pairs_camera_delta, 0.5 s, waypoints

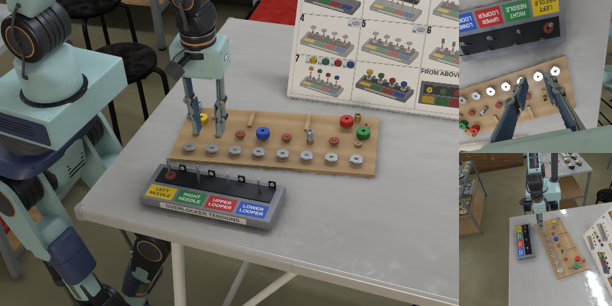R -41 -58 1307, 7 77 63, -96 -11 25, 35. Base. Camera 870, -8 -77 -63

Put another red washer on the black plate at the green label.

position x=+59 y=-20 z=+54 rotation rx=+0.0 ry=-2.2 rz=-2.4
